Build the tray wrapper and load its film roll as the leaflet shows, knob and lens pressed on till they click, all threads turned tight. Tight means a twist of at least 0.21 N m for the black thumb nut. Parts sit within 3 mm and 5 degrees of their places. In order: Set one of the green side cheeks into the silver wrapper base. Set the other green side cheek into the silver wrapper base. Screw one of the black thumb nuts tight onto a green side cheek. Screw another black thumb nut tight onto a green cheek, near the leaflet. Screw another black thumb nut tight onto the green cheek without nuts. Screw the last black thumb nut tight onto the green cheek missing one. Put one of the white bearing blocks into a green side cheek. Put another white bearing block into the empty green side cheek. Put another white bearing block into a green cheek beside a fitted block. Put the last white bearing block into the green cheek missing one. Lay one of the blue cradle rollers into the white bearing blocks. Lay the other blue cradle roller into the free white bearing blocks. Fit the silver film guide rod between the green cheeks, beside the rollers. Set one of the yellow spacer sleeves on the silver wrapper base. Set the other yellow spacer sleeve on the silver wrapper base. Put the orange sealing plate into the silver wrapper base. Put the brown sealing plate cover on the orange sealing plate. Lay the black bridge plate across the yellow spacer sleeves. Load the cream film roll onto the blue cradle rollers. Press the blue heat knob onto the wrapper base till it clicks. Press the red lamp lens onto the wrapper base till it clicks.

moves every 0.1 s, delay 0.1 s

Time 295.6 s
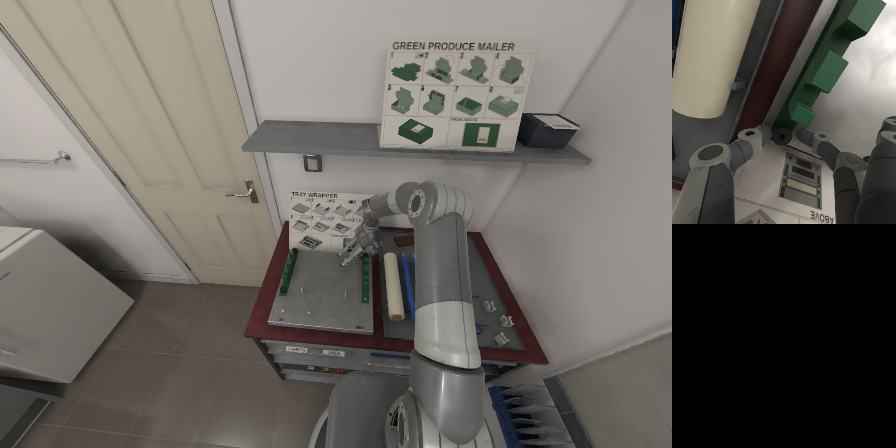C544 R536708414498600499407498462033t500471676i530624658m500527678r470619662e555576340

R500500500r500503497
Rr500503497
Rr500504496
hold
Rr500506495
R501500501
Rt500506500m500494500r500509492
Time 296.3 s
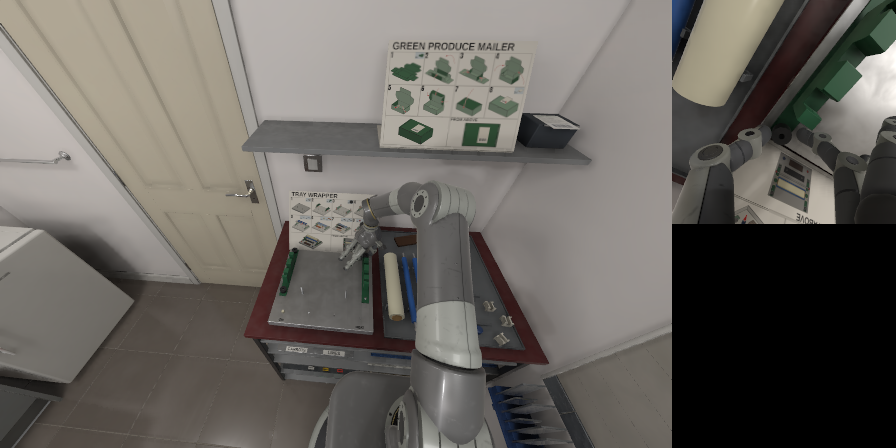C544 R536707414498600498412498453033t500471676i530624658m500527678r470616665e556576340

R501501501
Rt500506500m500494500
Rt500500499m500494500
Rt500508497i500499500m500487495r500503497
Rt500517494i500496503m500475489r500499500
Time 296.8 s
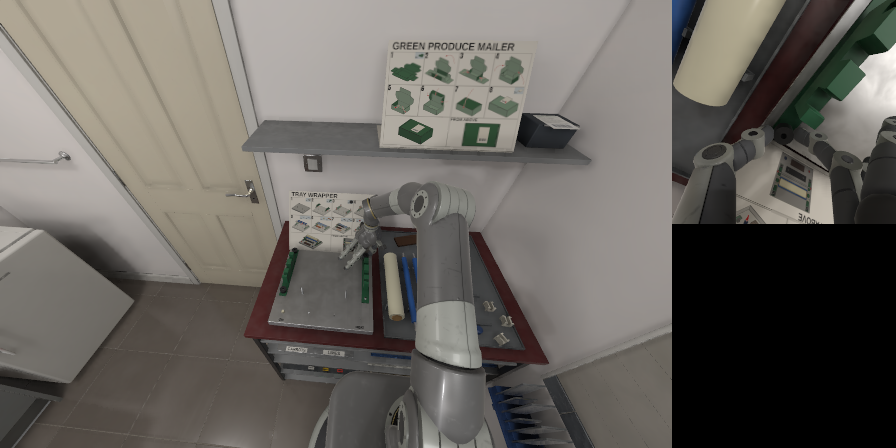C544 R536708414498600498412498453025t500474676i530624658m500522679r470620661e556577341

Rt500525490i500493506m500465482r500496503
Ri500493505m500467483r500495504
R500499500500504500500t500525490i500494504m500466483r500496503
R499499500500513500500i500495504r500497502
R499499500500520500500t500524490i500492505r500497502
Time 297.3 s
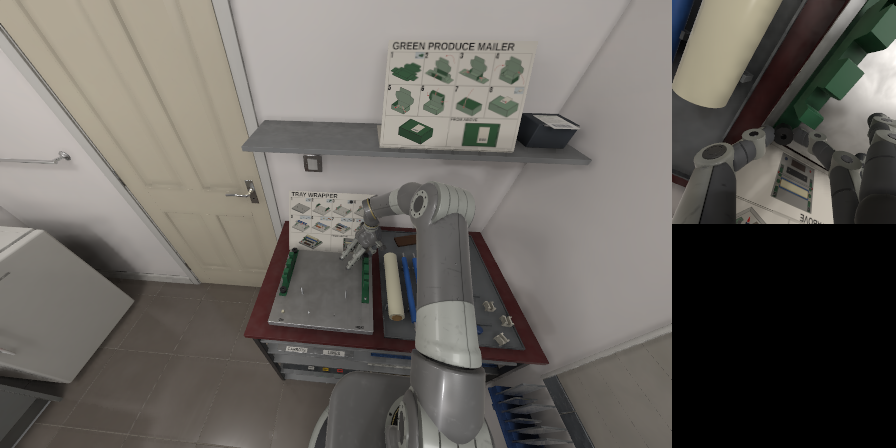C544 R536708414498600498410498457021t500476676i530612667m500520678r470610669e556577341

R500499500500522500500
R500499500500522500500
R499499502500523499500i500495503
R499499502499520499500
R500499500500515500500i500496502r500502499
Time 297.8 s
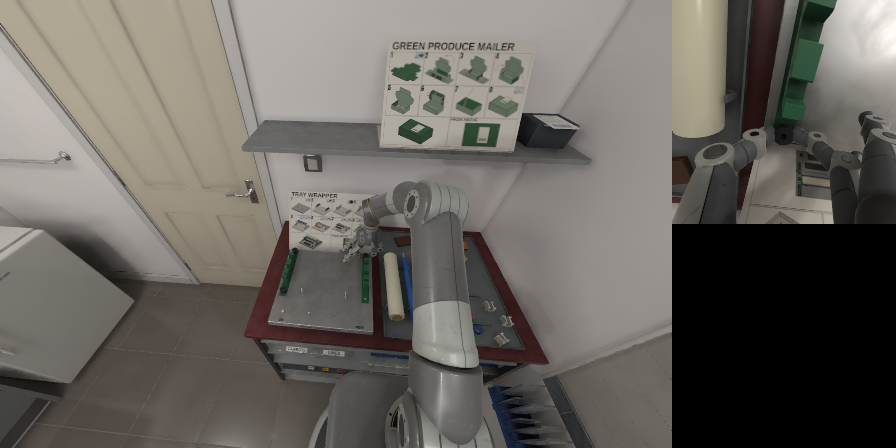C544 R536708414498600499400498498019t500477675i530603673m500520677r470606672e552576340

R500499500500510500500
R500499500500505500500
Ri500497501
hold
hold
Rt500513495m500480492
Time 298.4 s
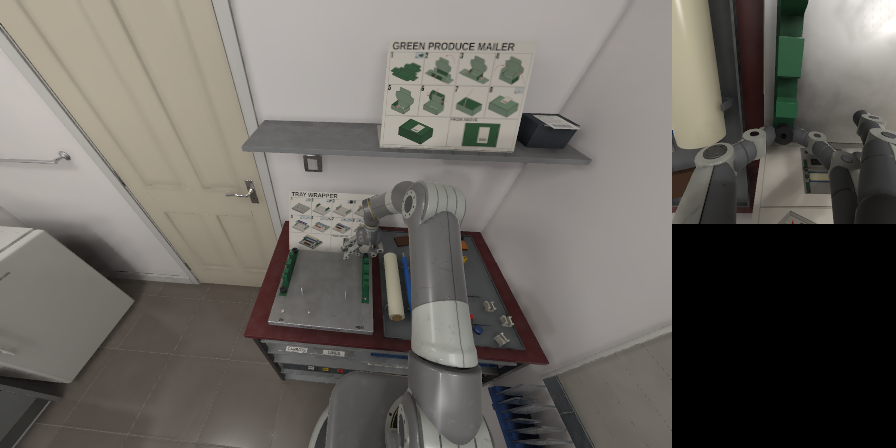C544 R536708415498600499400498509019t500477675i530597675m500520677r470608670e551576341

Rt500501500i500502499m500498500
Rt500499500m500501500
Rt500498500m500502500
Rt500497499m500503499
hold
Rt500497500m500502500
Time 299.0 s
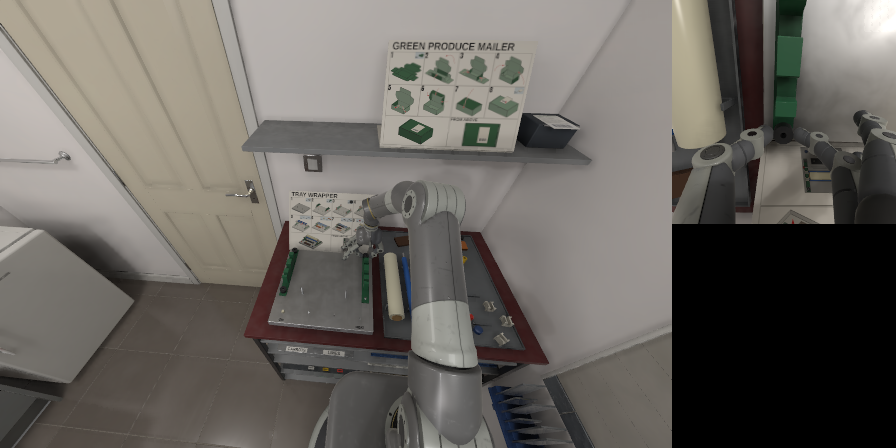C544 R536708415498600499400498509026t500473676i530599675m500523678r470608670e551575341

Rt500499500i500507496m500502500r500505497
Ri500515491m500502500r500509494
Ri500519488r500507495
Rt500499500i500517488r500506495
Ri500511491m500501501r500508494
Ri500507495r500508493
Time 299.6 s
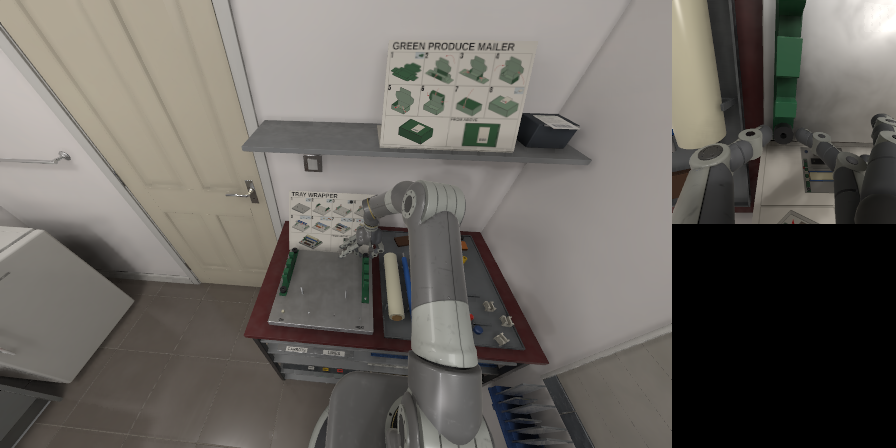C544 R536708415498600499400498510030t500472675i530617663m500526677r470616664e551575341

R500496500i500504497r500509492
R500487500r500505496
R500478494r500505496
R499473483
R498467476
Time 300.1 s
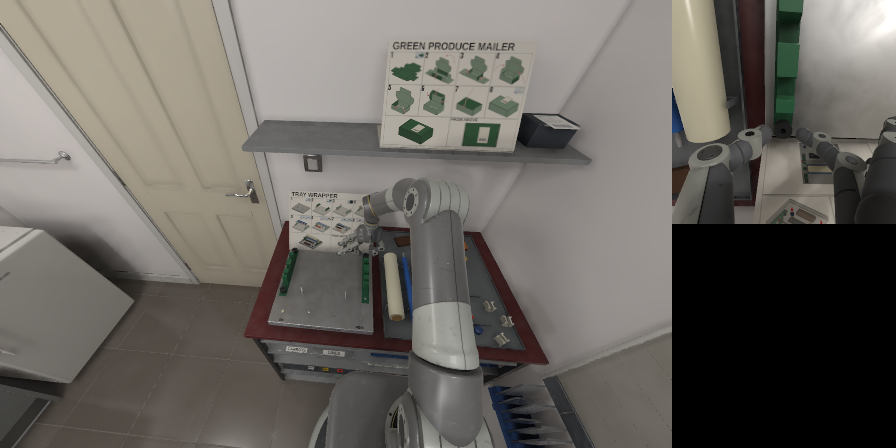C544 R536702413498600499400498510032t500471675i530625657m500527678r470623659e551572338

R498460476
R498454482
R499451491499500499500
R500449496
R501449496
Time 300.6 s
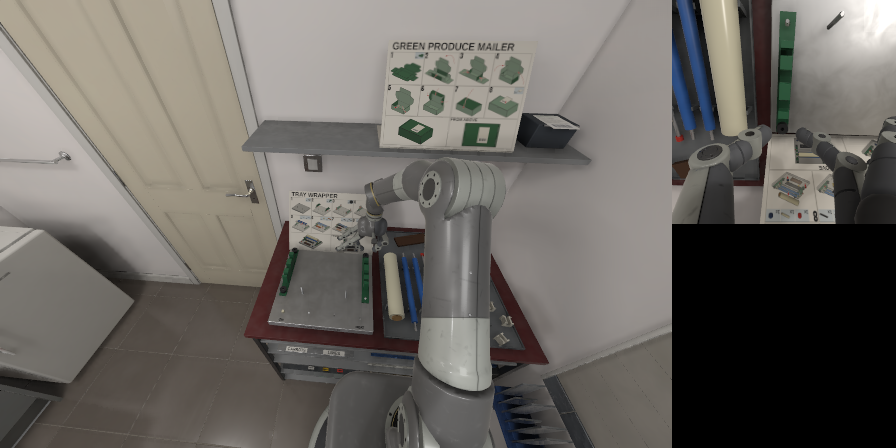C544 R535680404499600500400499509032t500471675i530624657m500527678r470623658e551554324

R502456487500500500500
R501472470
R500490460500500499500
R499508460
R500519469
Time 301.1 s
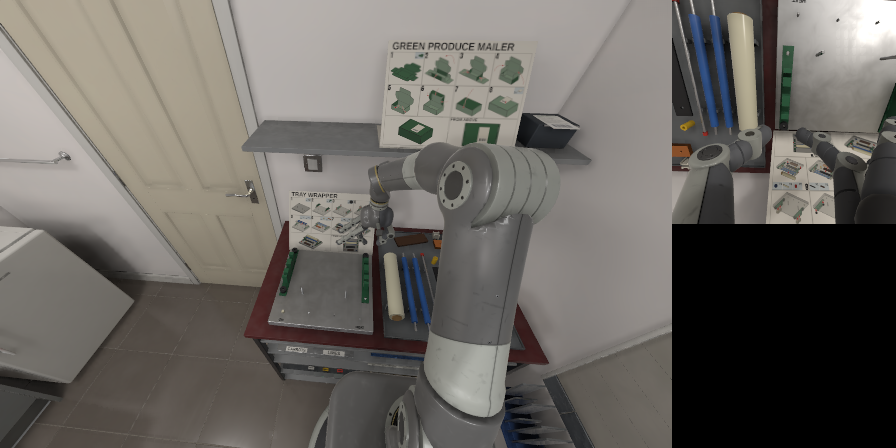C544 R536661392500600501400499509032t500471675i530624657m500527678r470623658e550541308

R500524483
R500519493
R500510498
hold
hold
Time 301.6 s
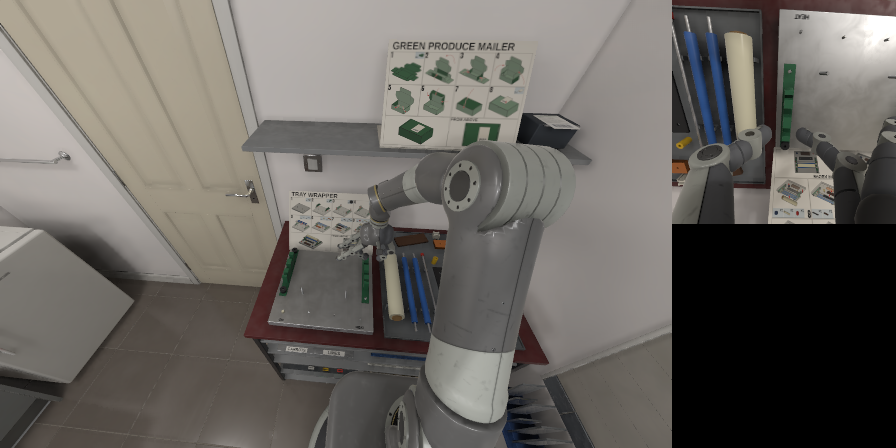C544 R536670382500600500400500509032t500471675i530624657m500527678r470623658e550540306

hold
B497500502
B486500511
B471499524
R498498496 B458499536
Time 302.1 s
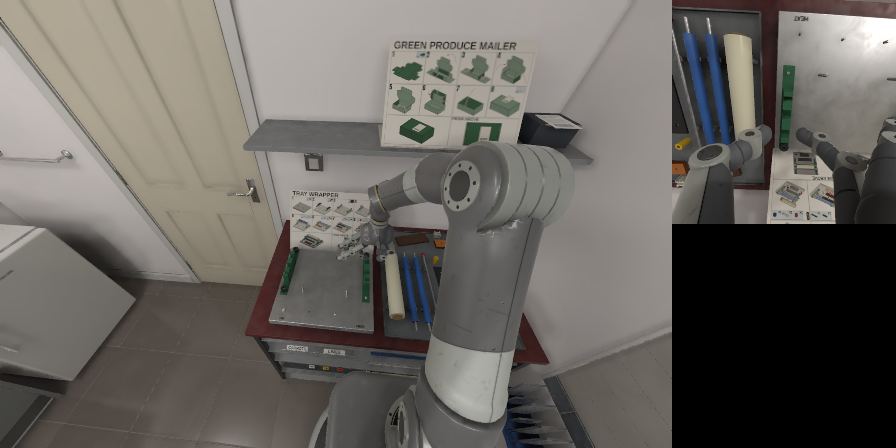C544 R536671382500600500400500509032t500471675i530624657m500527678r470623658e550540305

B449498541
B447498543
B452498539
B462499531
B475499520
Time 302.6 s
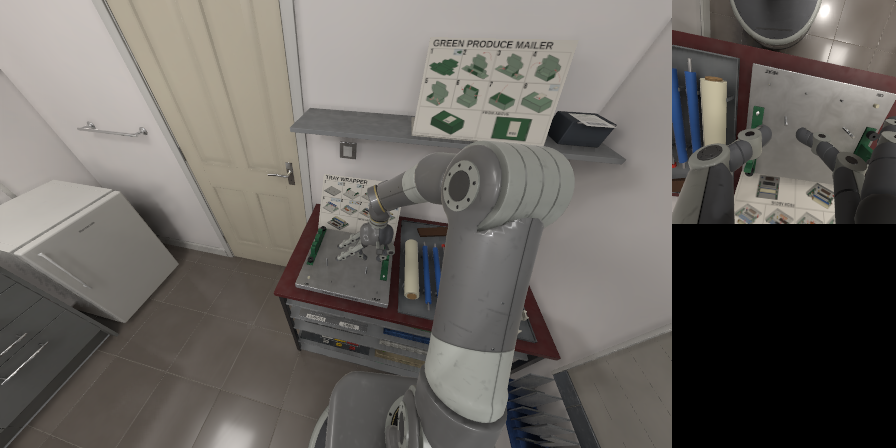C544 R536670383500600500400500509032t500471675i530624657m500527678r470623658e550540307

hold
R501501502 B500500495
B502500486
B500500478
R501499498 B499500470
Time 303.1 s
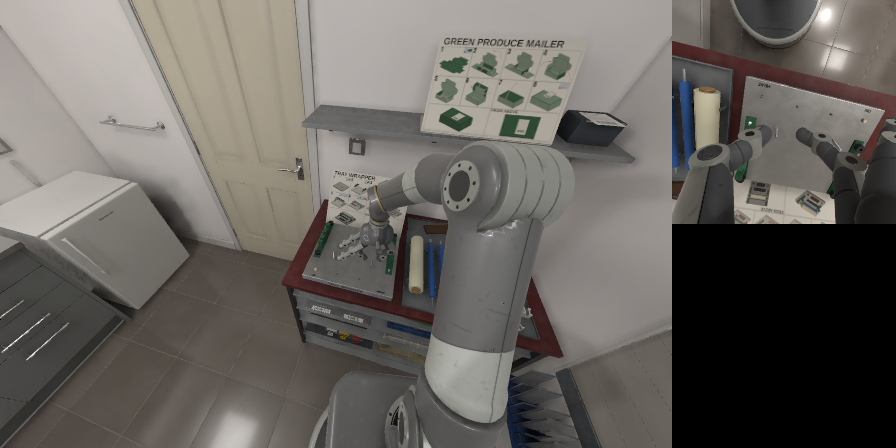C544 R536671382500600500400500509032t500471675i530624657m500527678r470623658e550540306

B500500462
R501500501 B500500455
R501500501 B500500448
B500500442
B500500437
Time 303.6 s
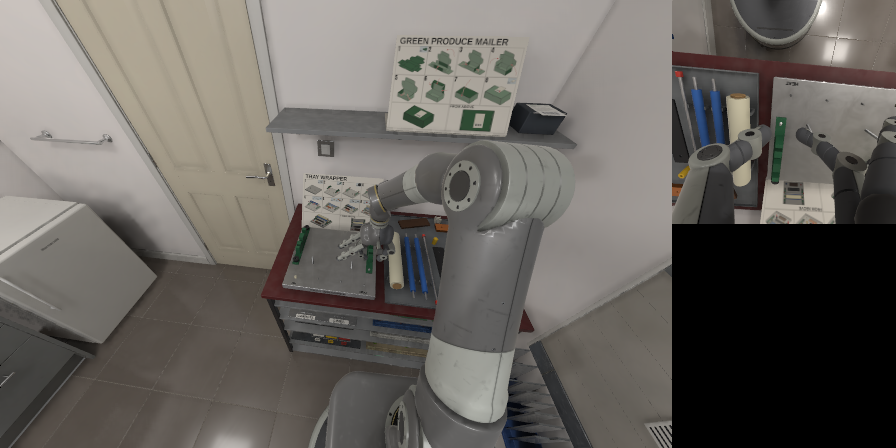C544 R536670382500600500400500509032t500471675i530624657m500527678r470623658e550540306

R501500500 B500500432
B500500427
B500500424
B500500422
R500500500 B500500421
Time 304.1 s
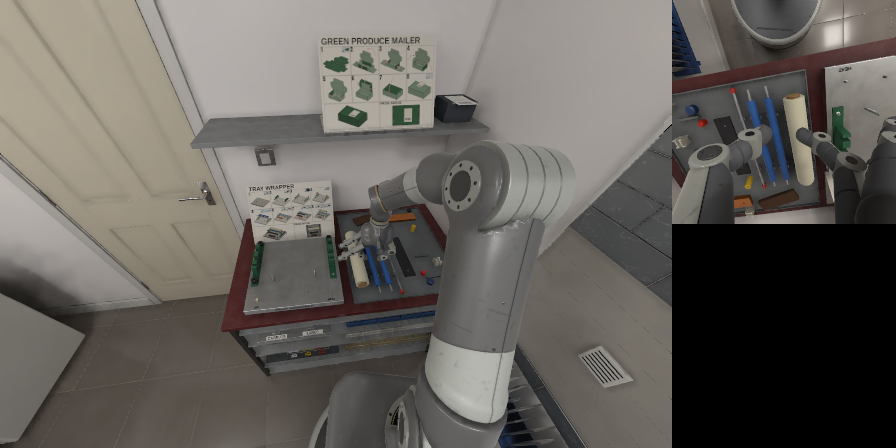C544 R536670382500600500400500509032t500471675i530624657m500527678r470623658e550540306

R500500500500501500500 B500500420
B500500420
B500500421
B500500424
B500500427
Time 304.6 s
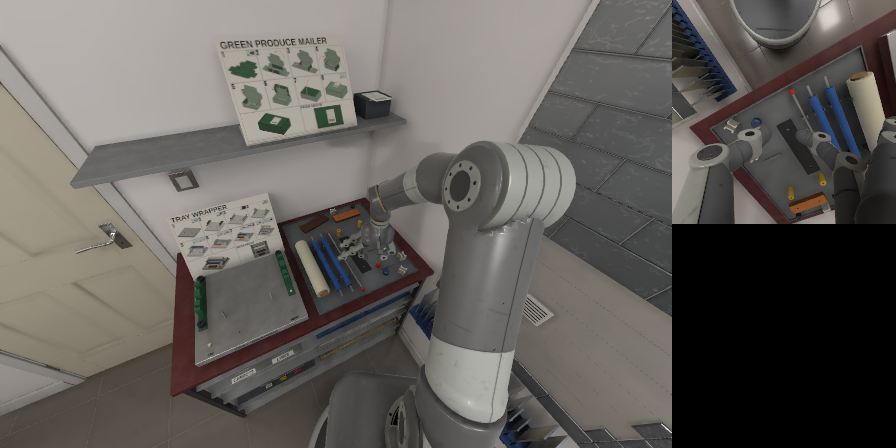C544 R536670382500600500401500510032t500471675i530624657m500527678r470623658e550540306

B500500430
B500500435
B500500441
B500500447
B500500453
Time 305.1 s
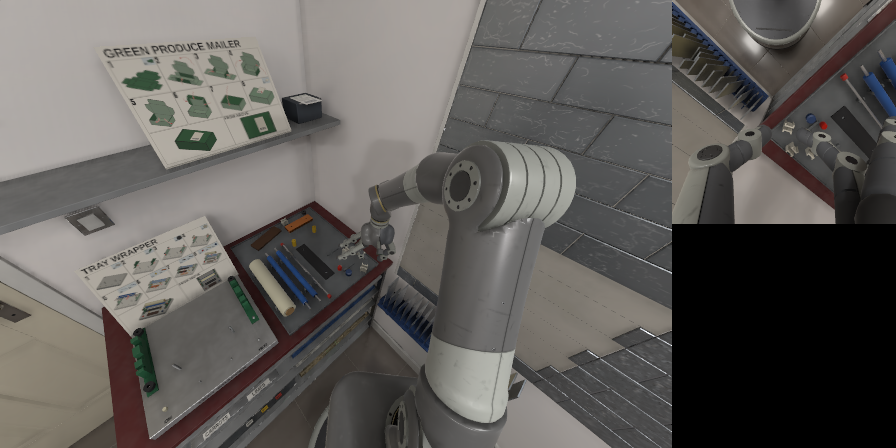C544 R536670382500600500401500510032t500471675i530624657m500527678r470623658e550540306

R499500500 B500500461
B500500469
B500500477
R499500500500499500500 B500500485
B500500493
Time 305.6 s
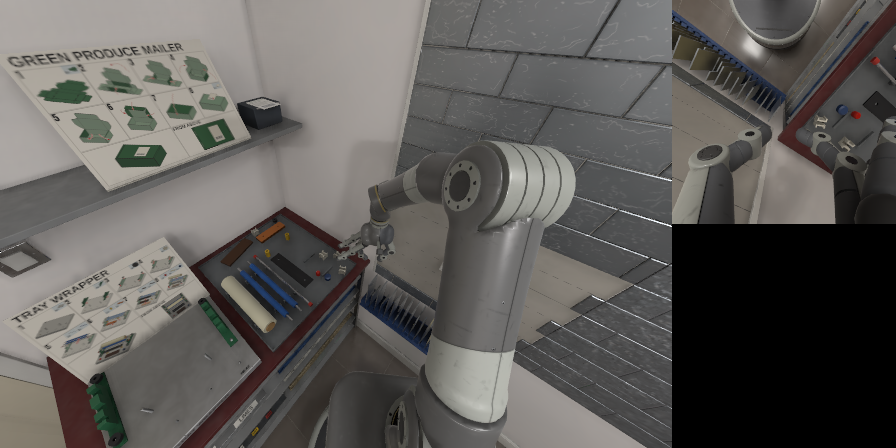C544 R536670382500600500401500510032t500471675i530624657m500527678r470623658e550540306

B506500505
B518500519
B532501534
R498501503 B543502547
B552502556
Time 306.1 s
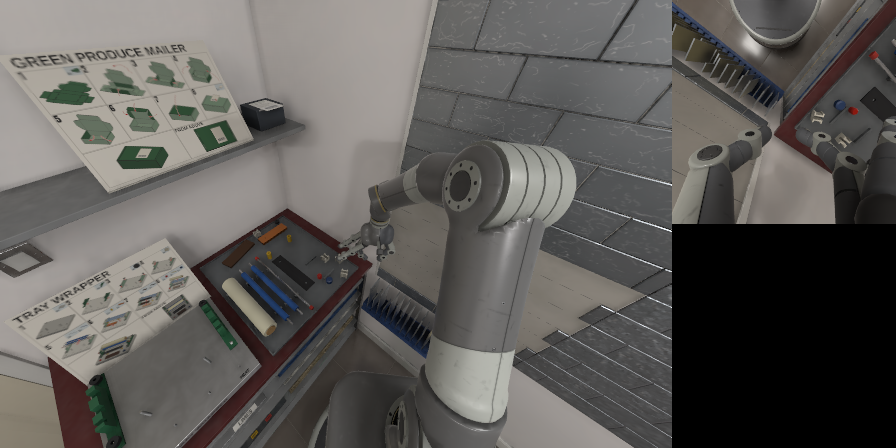C544 R536670383499600500400499509032t500471675i530624657m500527678r470623658e550540307

B557503560
R500501500 B558503562
B556503558
B549502551
B539502542
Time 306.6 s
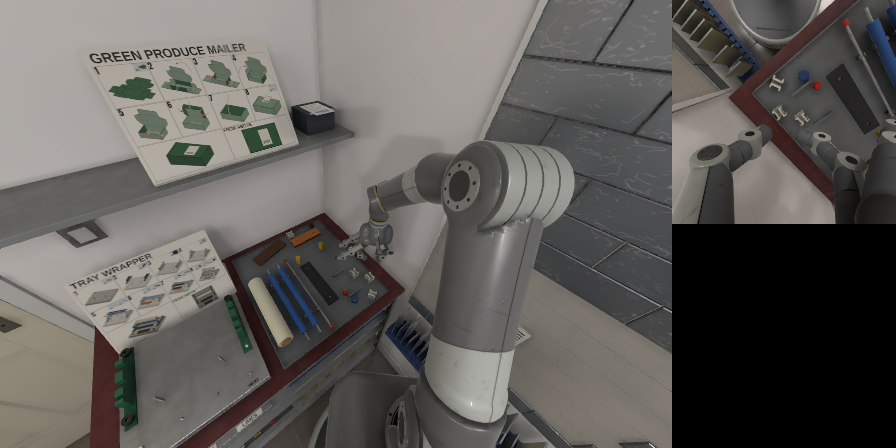C544 R535671382500600500400500509032t500471675i530624657m500527678r470623658e550540306

R501499499 B527501529
B514501514
R503499498 B503500508
B499500516
R499499499 B499500532
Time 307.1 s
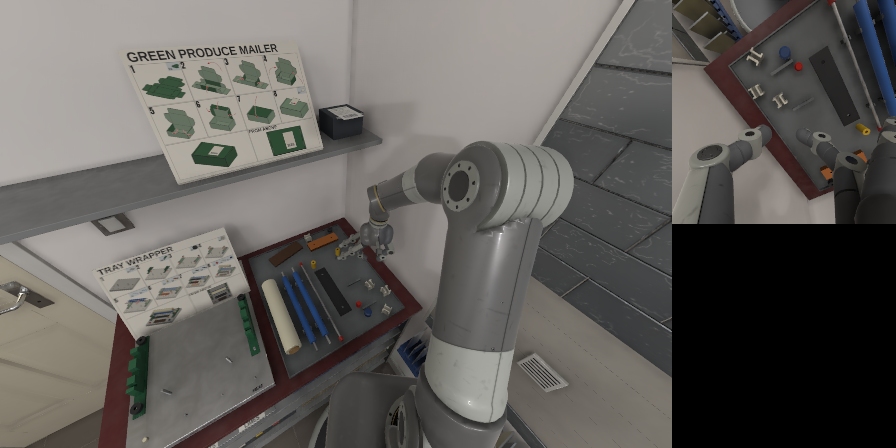C544 R536671382500600499400500509032t500471675i530624657m500527678r470623658e550540306

B500500547
B500500557
R499499499 B500500564
B500500569
R499500500 B500500569
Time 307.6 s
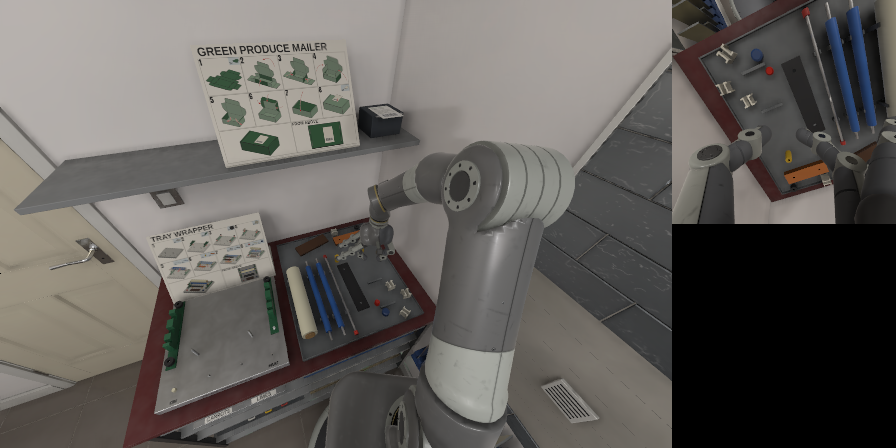C544 R535670382499600500400500509032t500471675i530624657m500527678r470623658e550540306

B500500566
B500500559
B500500549
R501500500 B500500536
R502500500 B500500521
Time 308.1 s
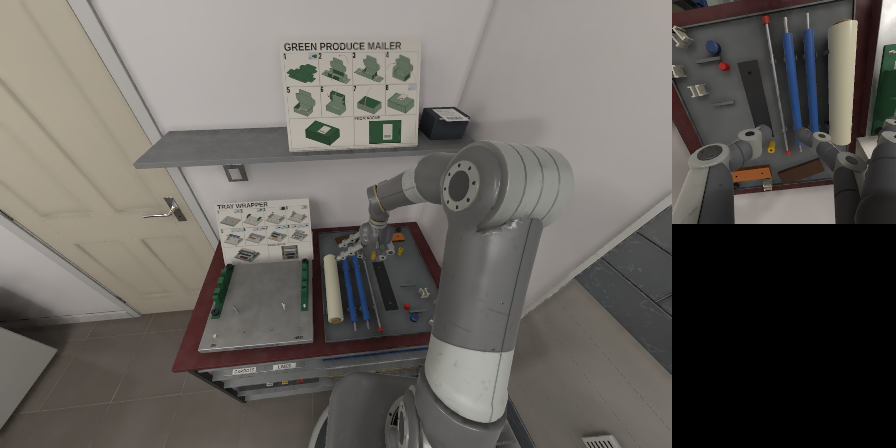C544 R535670382500600500400500509032t500471675i530624657m500527678r470623658e550540306

hold
R502500500
hold
hold
hold
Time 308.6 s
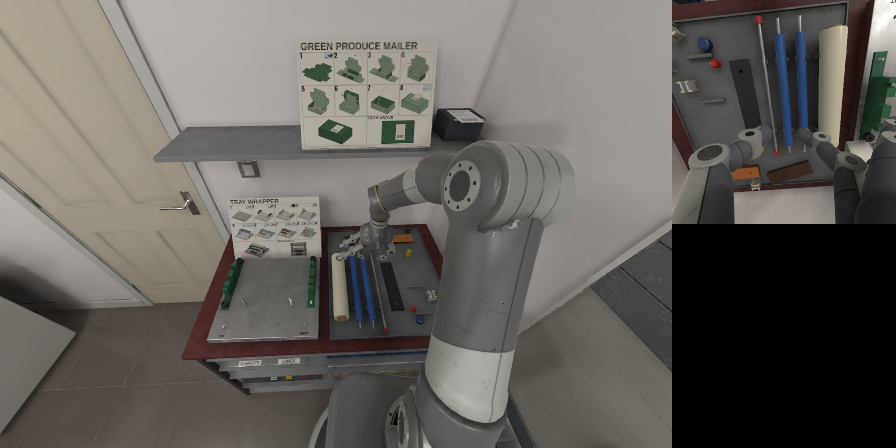C544 R536670382500600500400500509032t500471675i530624657m500527678r470623658e550540306

R500501500
R500506500e500506500
R500514500e500515500
R500521500e500520500
R500525500e500522502
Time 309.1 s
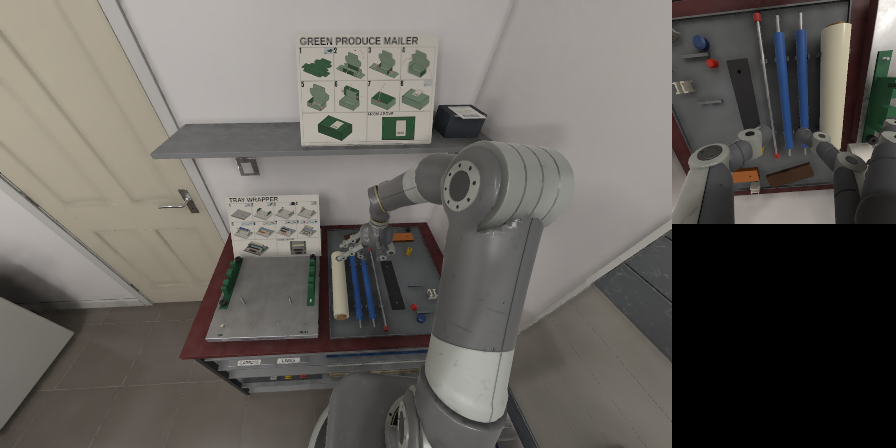C544 R536671382500600500400500509032t500471675i530624657m500527678r470623658e550539307

R500525500e500522502
R500522500e500521500
R500520500e500520499
R500516500e500519498
R500509500e500514496
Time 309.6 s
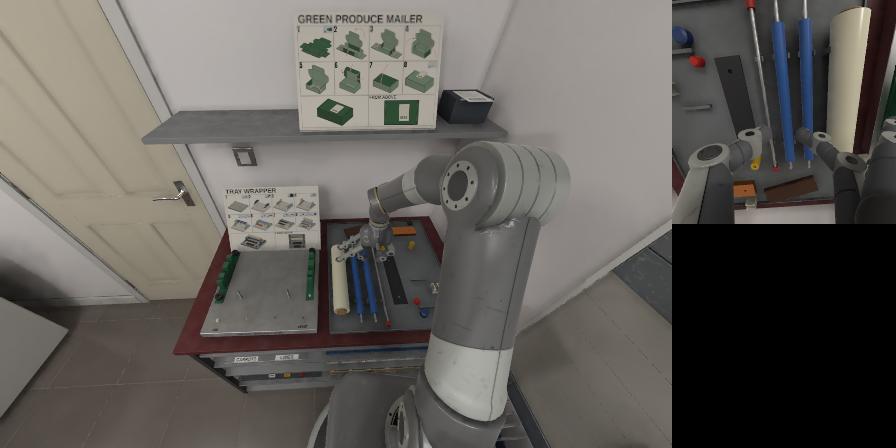C544 R536672382500600500400500509032t500471675i530624657m500527678r470623658e550539307

hold
hold
hold
hold
hold
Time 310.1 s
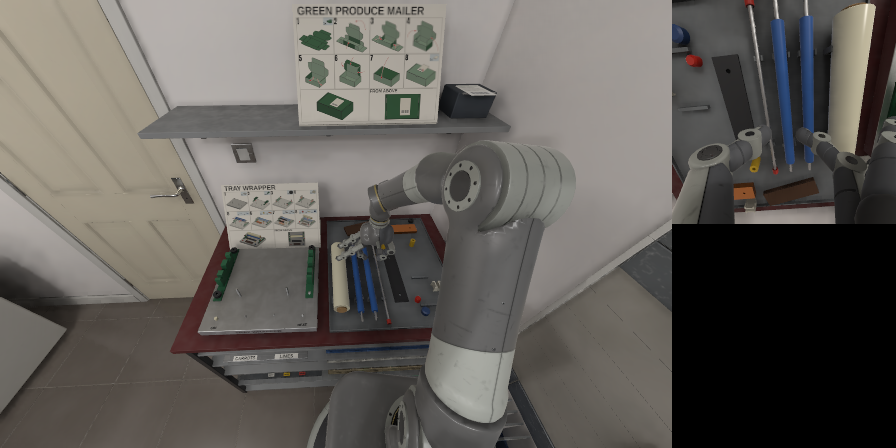C544 R536670382500600500400500509032t500471675i530624657m500527678r470623658e550540306

Rt500496502i500498501m500504501
Rt500479507i500490508m500520505
Rt500461507i500478515m500540505
Rt500448500i500472517m500554499
Rt500454494i500476513
Rt500471494m500526494
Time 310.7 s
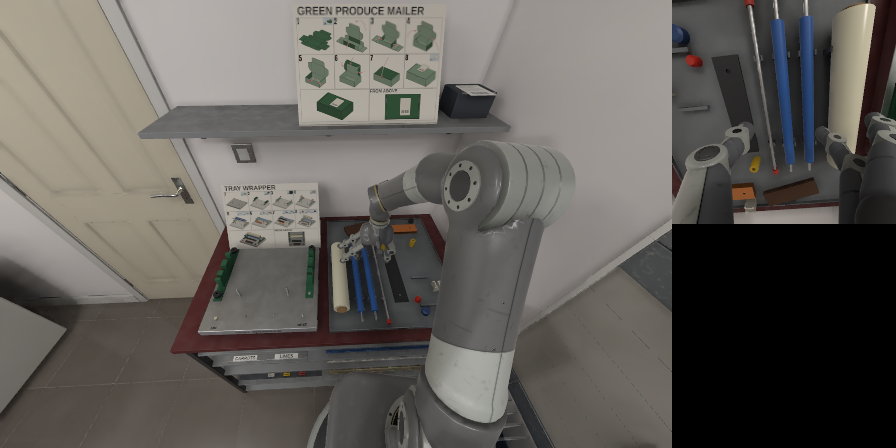C544 R536670382500600500400500509104t500438683i530604671m500565684r470623658e550540306

Rt500485495
Rt500493497
Rt500498498i500498500m500501499
R501496501500502500500t500507499i500490500m500491500
R502491502499506500500t500511500i500488500m500488500
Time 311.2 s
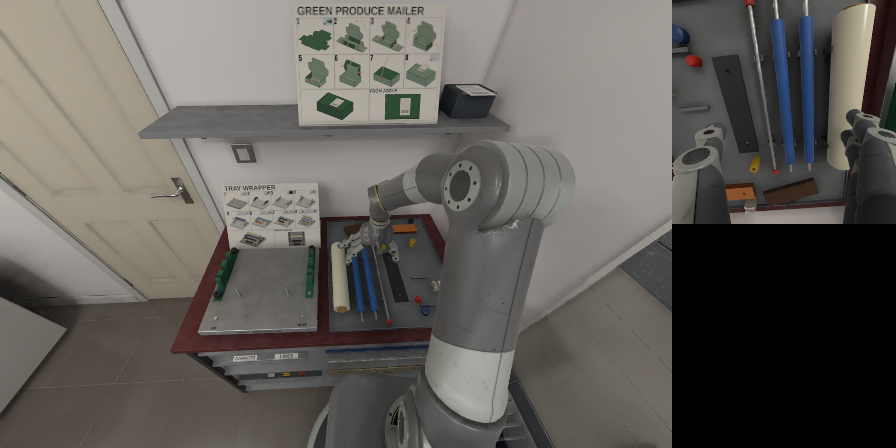C544 R536670382500600500400500509152t500409676i530590678m500590678r470623658e550540306

R504488505499509500500t500511500i500489500m500489500
R507486509499512500500t500509499i500489499m500490499
R511487513498515501500t500507500i500489500m500490500
R513489516498517501500t500506500i500489500m500489500
R514492518498518501500t500506500i500488500m500489500
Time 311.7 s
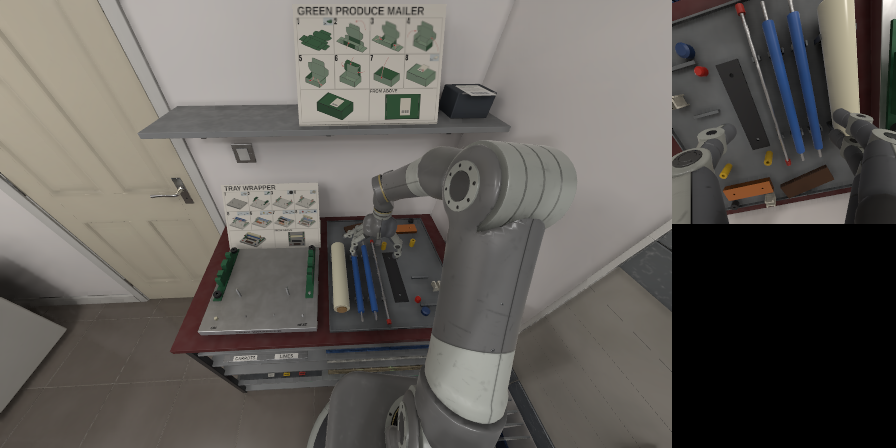C544 R539664386499600498404500529125t500424676i530571678m500572678r470623658e550540306

R514494518498518501500t500507500i500488500m500489500
R514495518498518501500t500508500i500488500m500489500
R515496517498518501500t500509499i500488500m500489500
R514497517499518502500t500509499i500488500m500489500
R514498517499518502500t500510500i500488500m500488500
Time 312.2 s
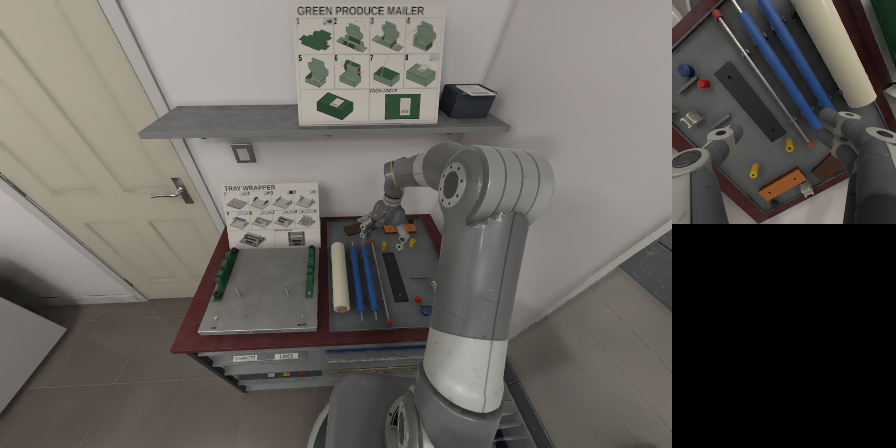C544 R546660396496600494420500560098t500433676i530553678m500555678r470623658e552544313

R513498516499518502500t500510500i500488500m500488500
R513498516499518501500t500511500i500488500m500488500
R513499516499518501500t500510500i500488500m500488500
R513499516499518502500t500511500i500490500m500488500
R513500515500518502500t500512500i500495500m500494500
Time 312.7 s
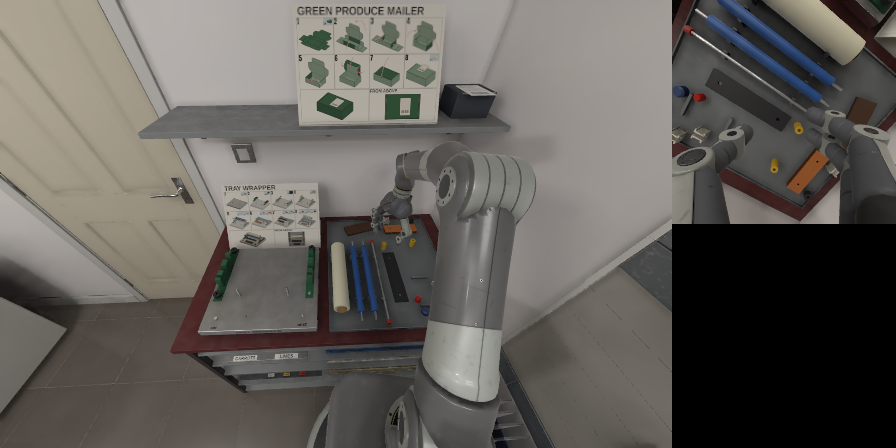C544 R554659405490599495446499584067t500447676i530535678m500538678r470623658e554550319

R513500515500517502500t500512500i500497500m500495500
R512500515500517502500t500512500
R512500515500518502500t500512500
R512500515500518503500t500506499i500494499m500494499r500500499
R513499515500518503500t500503500i500499500m500499500r500501498
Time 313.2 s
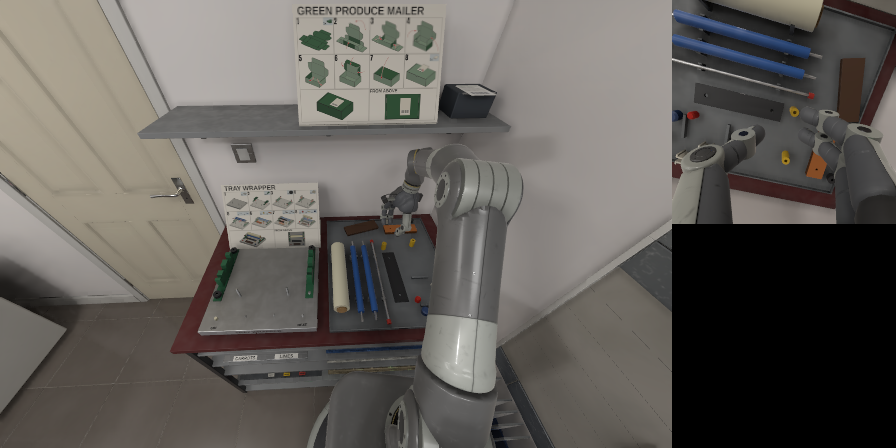C544 R561659414485599498479499598042t500464676i530529678m500529678r470623658e557555324

R513500514501518502500t500505499i500497499m500497499r500502498
R513500514501518502500t500503500i500502500m500502500r500505496
R512500514501518502500t500502500
R512500515501518502500
R512500514501518502500
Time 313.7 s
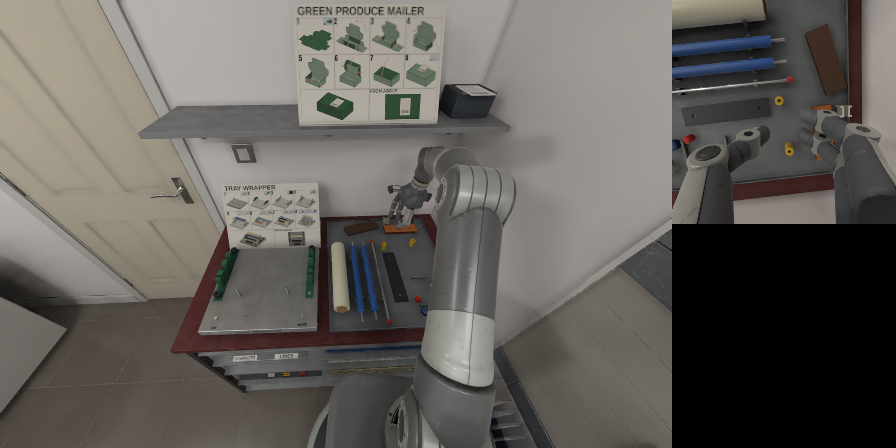C544 R567659423481598504514498599035t500469676i530527678m500527678r470623658e560560328

R512500514501518502500
R512500515501518502500
R512500515502517502500
R512500515502517502500
R512499514502518501500
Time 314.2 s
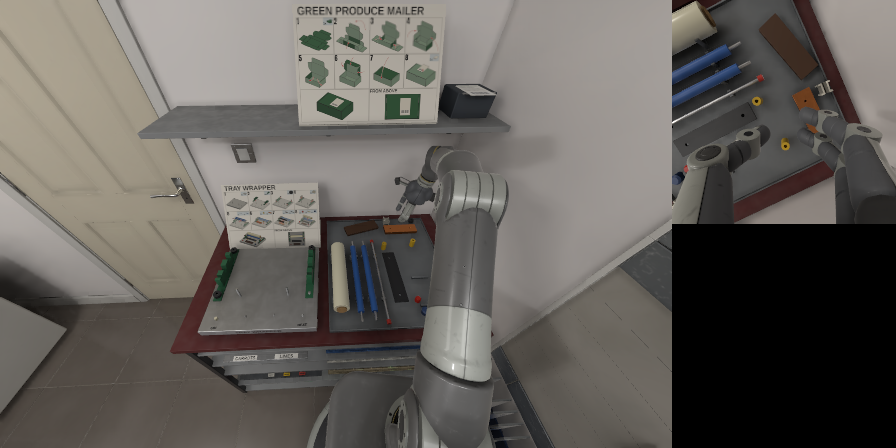C544 R574659431480597512547498588036t500469676i530528678m500528678r470625657e561564331

R512500515502518501500
R512500515502518502500
R513500515502518502500
R513501515502518501500
R512501516503518501500
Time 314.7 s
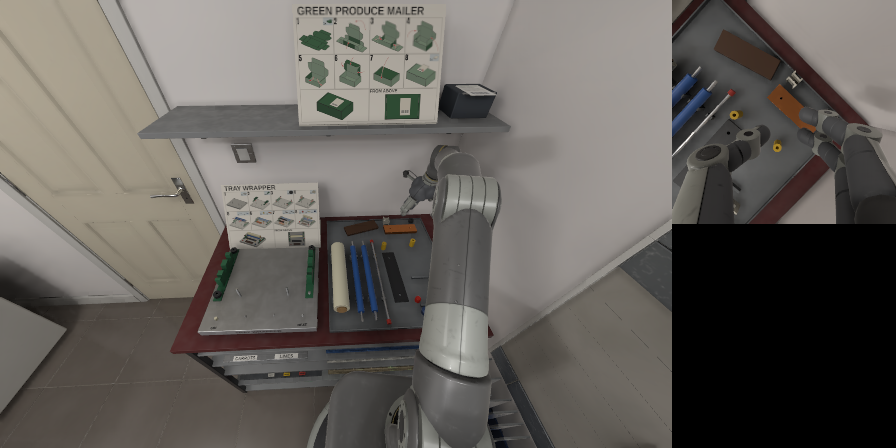C544 R581659440483596522575499566036t500469676i530528678m500528678r470625657e562568334

R512500516503518500500
R513500516502518500500
R513501517502518501500
R513501518503518501500
R514502517503518500500
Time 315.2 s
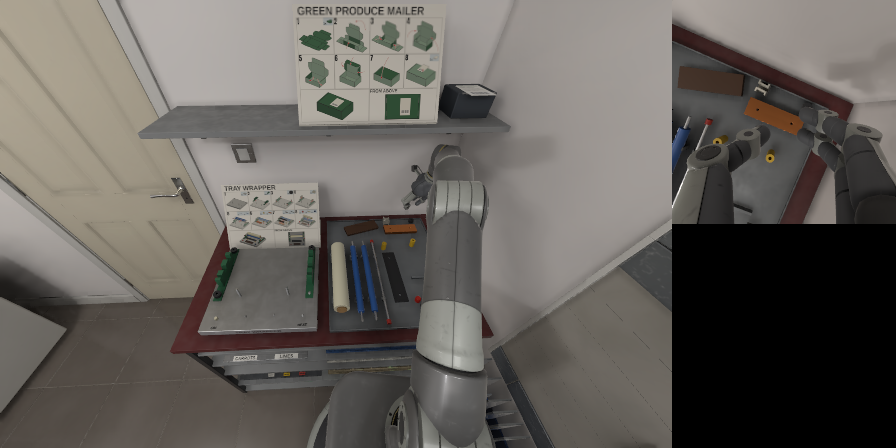C544 R588659449490595530593498536036t500469676i530528678m500528678r470625657e561573338

R514502518503518500500
R513503519503518500500
R514505519503518499500
R515507519503518499500
R511520515502513499500
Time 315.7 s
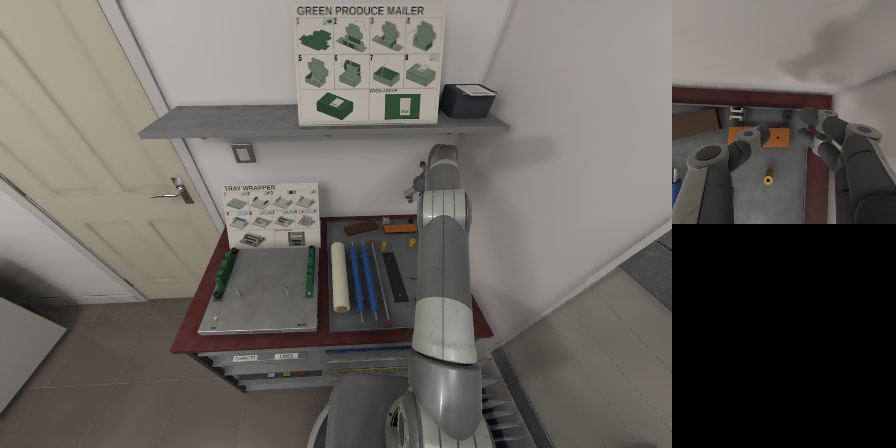C544 R596661459502593536600498501036t500469676i530528678m500528678r470625657e560583343

R505539507
R501547501501501500500
R500543499
R500534500
R500528500
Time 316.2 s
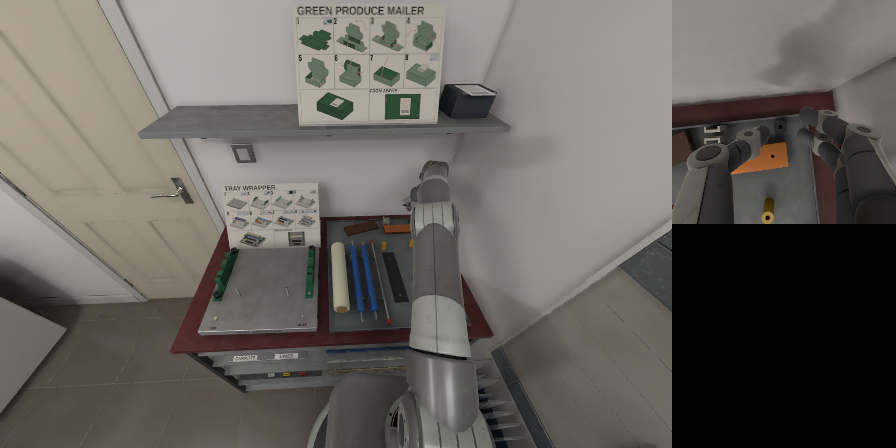C544 R599680463506593537599497489036t500469676i530528678m500528678r470625657e560595348

R500517500
hold
hold
hold
hold
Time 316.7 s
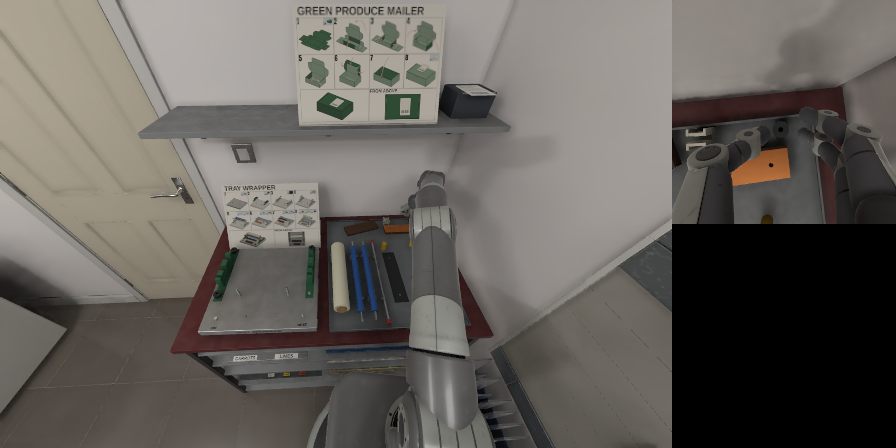C544 R599688463507593537599497489036t500469676i530528678m500528678r470625657e561598349

hold
hold
R499500500
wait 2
R500500500
R500505501
R499511503499500500500
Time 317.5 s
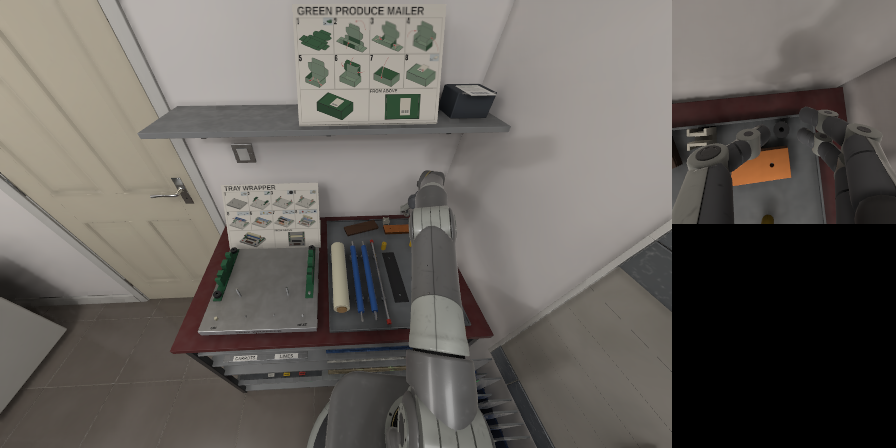C544 R599688463507593537599497489036t500469676i530528678m500528678r470625657e560598348

R499515502
R500516500
R501513500
R500511500
R500509500
